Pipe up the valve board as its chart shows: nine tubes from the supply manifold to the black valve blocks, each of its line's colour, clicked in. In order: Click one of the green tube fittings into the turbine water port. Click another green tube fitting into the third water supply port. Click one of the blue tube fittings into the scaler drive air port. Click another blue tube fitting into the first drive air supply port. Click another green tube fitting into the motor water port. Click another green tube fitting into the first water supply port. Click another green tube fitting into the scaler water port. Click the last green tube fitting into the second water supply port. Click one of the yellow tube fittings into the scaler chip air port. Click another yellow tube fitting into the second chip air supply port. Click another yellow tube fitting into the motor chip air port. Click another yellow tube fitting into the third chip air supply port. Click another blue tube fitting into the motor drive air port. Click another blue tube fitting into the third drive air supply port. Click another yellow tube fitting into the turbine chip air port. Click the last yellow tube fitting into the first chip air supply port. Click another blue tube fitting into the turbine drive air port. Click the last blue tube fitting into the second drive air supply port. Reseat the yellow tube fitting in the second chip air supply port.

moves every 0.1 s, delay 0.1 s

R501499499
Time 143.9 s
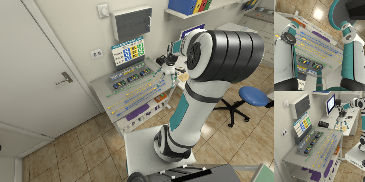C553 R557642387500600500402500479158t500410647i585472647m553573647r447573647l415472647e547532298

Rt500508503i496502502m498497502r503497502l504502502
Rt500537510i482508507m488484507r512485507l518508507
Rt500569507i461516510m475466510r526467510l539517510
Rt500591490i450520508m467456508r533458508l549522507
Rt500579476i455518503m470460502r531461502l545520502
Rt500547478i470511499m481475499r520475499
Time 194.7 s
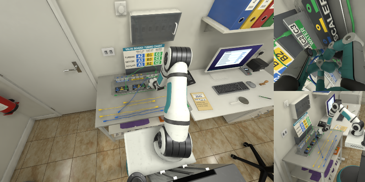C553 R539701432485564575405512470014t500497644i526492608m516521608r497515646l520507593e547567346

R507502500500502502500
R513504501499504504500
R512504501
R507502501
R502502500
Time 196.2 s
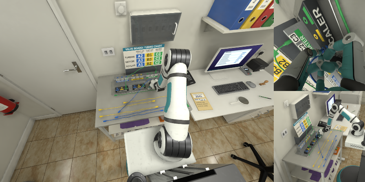C553 R543706433492564576402510481014t500497644i526492608m516521608r496515646l520507593e546571348

R499507498500500497500
R501507499500491498500
R503507499499487498500
R503507499499486498500
R502506499499486499500
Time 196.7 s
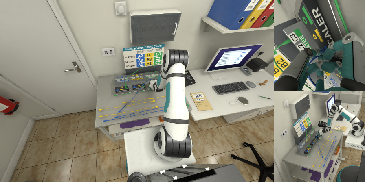C553 R543707433488564576405514473014t500496644i526492608m516521608r494514646l520507593e550572349

R501506500499488499500
R500506500499498499500
R498504498499508499500
R497504497499513499500
R497504498499513499500
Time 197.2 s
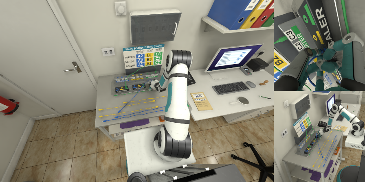C553 R543708433486564576406516469014t500496644i526492608m516521608r494513646l520507593e549572350

R498504498499508500500t500500499
Rt500503497
Rt500506494
Rt500511491
Rt500515489
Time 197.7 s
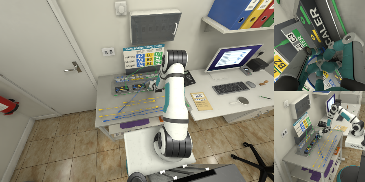C553 R543708433493564577404516478015t500493644i526492608m516521608r494511645l520507593e546572350

R502501499499501501500t500520485
R502499499499501502500
R502497499499500503500
R502497499
R501497499500500502500
hold
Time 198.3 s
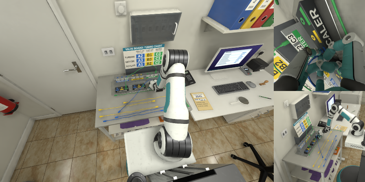C554 R543708432491565576403512478014t500495644i526492608m516521608r495514646l520507593e547572349

hold
Rt500492501r499500498
Rt500487500r495507500
Rt500487500r494507500
R501499499t500486500r494507500
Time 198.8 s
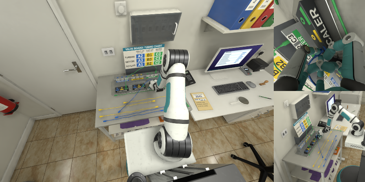C553 R543707432491564576403511478022t500488643i526492608m516521608r494516645l520507593e548571349

Rt500495502r496502501
Rt500500502r498498501
Rt500504502r499496502
Rt500503501r499497501
Rr499498500
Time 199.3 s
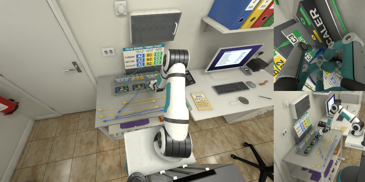C553 R543707432491564576403511478028t500483645i526492608m516521608r489518647l520507593e548571349

hold
Rr500499500
hold
R501498498
R503494492499501500500
R505488485497502500500
R510481480495504500500
R515476477493507500500
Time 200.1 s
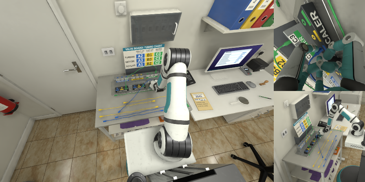C554 R545704428492567574403511480027t500483646i526492608m516521608r488517647l520507593e548565344

R517470474491509500500
R512467471489510501500
R492475469486508502500
R472486469483505504500
R462495472482503505500
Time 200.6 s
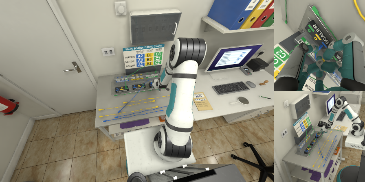C553 R547690412501581559400506493027t500483646i526492608m516521608r488517647l520507593e544548329

R460500475482502506500
R461502478482503506500
R462503479483503507500
R462503481483503507500
R464503482483504508500
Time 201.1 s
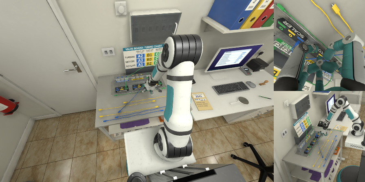C553 R527691398494595530400494499027t500483646i526492608m516521608r488517647l520507593e536546326

R466503483483505508500
R467503483483504508500
R468504484483504509500
R469504484483504509500
R470504484483504508500
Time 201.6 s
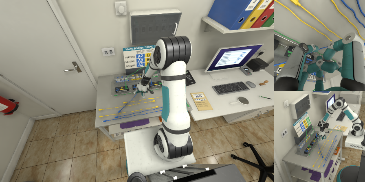C553 R508694388482598500402482512027t500483646i526492608m516521608r488517647l520507593e532550330

R469505484483504508500
R469506484483504508500
R469506484483504508500
R468507483483503507500
R468509482483503507500
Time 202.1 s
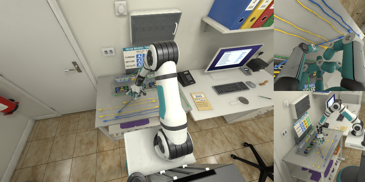C553 R490697378468590471407476526027t500483646i526492608m516521608r488517647l520507593e526560338

R468511481483502507500
R469513480483501506500
R472515481485500505500
R478515483488500504500
R485513486492499502500
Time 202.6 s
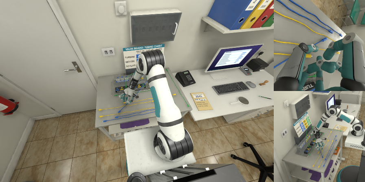C553 R474703368460576448409477535027t500483646i526492608m516521608r488517647l520507593e519572345

R491511490496499501500
R496506495
hold
R501499499500499500500
hold
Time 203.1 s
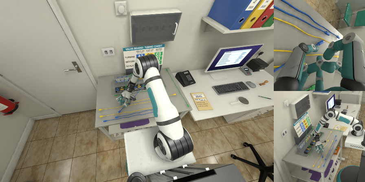C553 R469707364460571442409478536027t500483646i526492608m516521608r488517647l520507593e515579347

hold
hold
hold
R502499499
hold
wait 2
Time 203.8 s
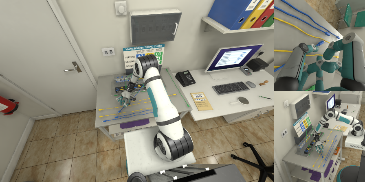C553 R470708363460571441409478535027t500483646i526492608m516521608r488517647l520507593e515579347

R496506492500501500500
R490513484
R488515481
R489513483500501500500
R492511486
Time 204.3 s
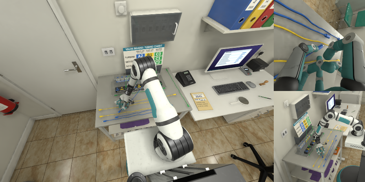C553 R465714356460571442409479537027t500483646i526492608m516521608r488517647l520507593e511581347

R495508489
R496505493
R498503495
hold
hold
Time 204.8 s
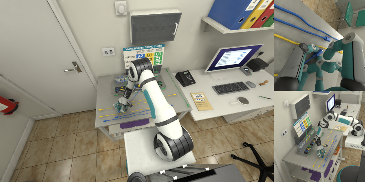C553 R462717353460571442410479537027t500483646i526492608m516521608r488517647l520507593e509583346

hold
Rt500513498r507491497
Rr508489495
Rr508489495
Rt500510497r508488493
Rt500516491r507487492
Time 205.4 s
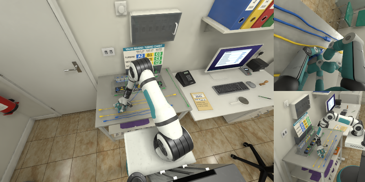C553 R462717353459571442410479537016t500492646i526492608m516521608r493511645l520507593e509583346

Rt500521485
Rt500520486
Rt500517487
Rt500515488r506484491
hold
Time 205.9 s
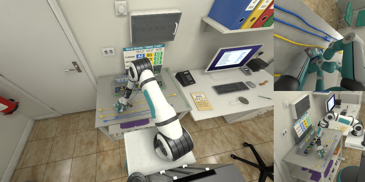C553 R462717353459571442410479537014t500497644i526492608m516521608r494515646l520507593e509583346

hold
R501490499502500500500
R503480500503500500500
R507472502505501499500
R512468505506501498500
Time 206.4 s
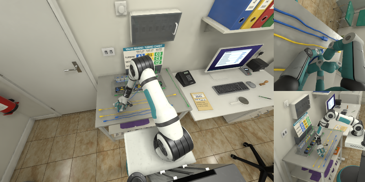C553 R463712353459573444410478537014t500497644i526492608m516521608r494515646l520507593e510578344

R520464509508503497500
R527463513510504496500
R533465516511505495500
R536469518511506494500
R538472520511507493500
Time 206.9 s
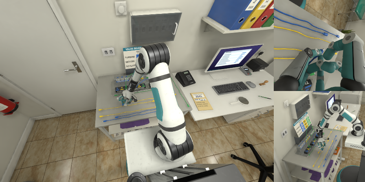C553 R478692362462585464411477540014t500497644i526492608m516521608r494515646l520507593e522554331

R539475521511507492500
R539478522511506492500
R540479523511506492500
R540481525512506491500
R539482526512506491500
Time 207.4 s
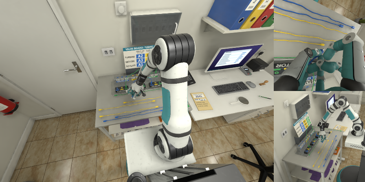C553 R498681375470594486414480546014t500497644i526492608m516521608r494515646l520507593e531544322

R538483528511505491500
R537483529511505490500
R535483532511504490500
R531483535511503491500
R525483539512502490500
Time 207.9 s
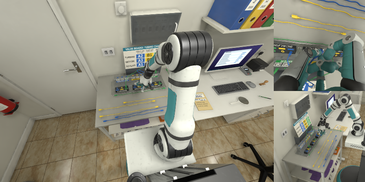C553 R518672393486599509415483550014t500497644i526492608m516521608r495515646l520507593e537539315

R516483542512500490500
R500485543511497491500
R485488542510494491500
R470493536510491490500
R460497528509490491500
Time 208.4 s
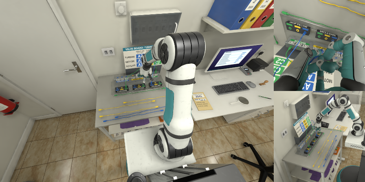C553 R516664418503595530409490540014t500497644i526492608m516521608r495515646l520507593e533542319

R455500521508489491500
R454502518508488491500
R452504515508489492500
R452505512508489492500
R452506511508489492500
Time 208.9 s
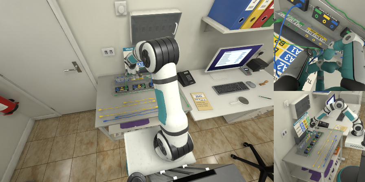C553 R490665428510589545402501519014t500497644i526492608m516521608r495515646l520507593e519549325

R453507510508490493500
R453510510509491493500
R453512510509491494500
R454514510509491495500
R457516510509492495500
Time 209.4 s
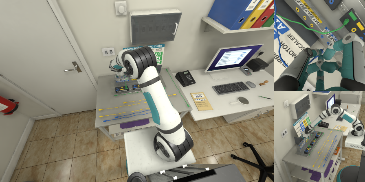C553 R463672434511579560401513502014t500497644i526492608m516521608r495515646l520507593e504561329

R462520510509493496500
R468522510508495497500
R477523509506496497500
R485522508505497498500
R493519507
